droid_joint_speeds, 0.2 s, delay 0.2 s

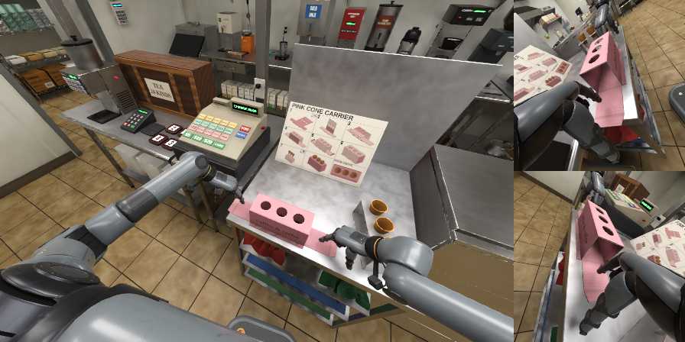R joints 18 79 -61 130 38 -27 22, 420 -165 917, 1 6 -100, 65 76 5, 65, tips 17 -11 123, 28 98 126, 6 44 75, -13 40 67. L joints 12 51 -19 101 85 -70 -54, 509 247 923, -1 -6 -100, -28 96 -6, 64, tips 17 10 123, 28 -98 125, 6 -44 75, -13 -40 67. Torso joints 773. Base. Camera 128 23 1530, 67 20 -72, 28 -96 0

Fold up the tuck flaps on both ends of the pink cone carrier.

[0.00, -0.01, 0.00, -0.07, 0.05, 0.07, -0.01, 0.54, 0.000, 0.000, 0.000, -0.003, -0.044, -0.058, 0.000, 0.000, 0.000, 0.000, 0.000, 0.000, -0.07, -0.02, 0.02, 0.01, -0.01, 0.07, -0.04, 0.61, 0.001, -0.045, -0.040, -0.004, 0.053, -0.065, 0.000, 0.000, 0.000, 0.000, 0.000, 0.000, 0.000, 0.000, 0.000, 0.00]
